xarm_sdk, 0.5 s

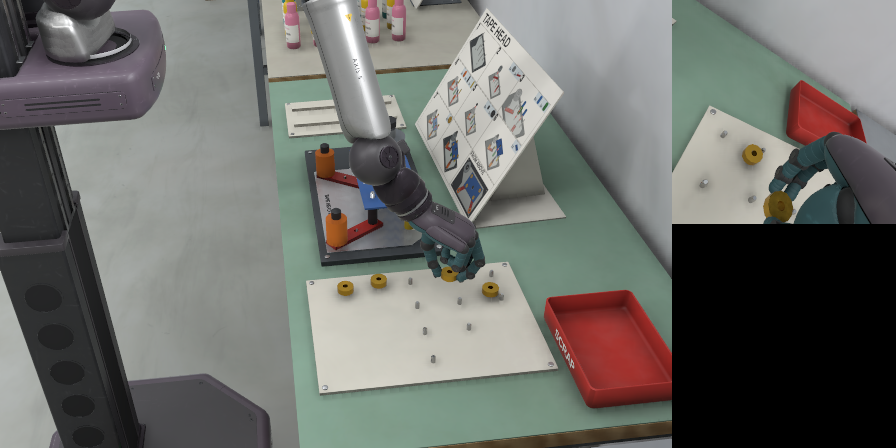R 584 -229 72, 0 -1 -100, 97 -24 1, 20, tips 15 30 124, 24 63 125, 6 65 125, -10 40 58, -21 40 53. Base. Camera 330 -1174 845, 7 82 -57, 99 -11 -3
arm.set_servo_cartesian([583.9, -229.1, 72.4, 179.6, 0.5, 75.9])
arm.set_gripper_position(173)
arm.move_thumb(15.3, 29.6, 124.1)
arm.move_index(24.4, 62.8, 125.4)
arm.move_middle(6.3, 65.4, 124.7)
arm.move_ring(-9.7, 40.5, 57.6)
arm.move_little(-21.5, 40.5, 52.5)
base.move(0.0, 0.0, 0.0)

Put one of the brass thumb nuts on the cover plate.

arm.set_servo_cartesian([575.3, -95.1, 107.5, 179.8, 0.1, 94.0])
arm.set_gripper_position(41)
arm.move_thumb(16.2, 41.0, 121.1)
arm.move_index(22.5, 54.9, 123.4)
arm.move_middle(6.1, 59.5, 122.7)
arm.move_ring(-10.1, 42.1, 56.1)
arm.move_little(-21.4, 41.3, 50.8)
base.move(-0.1, -0.2, 0.0)
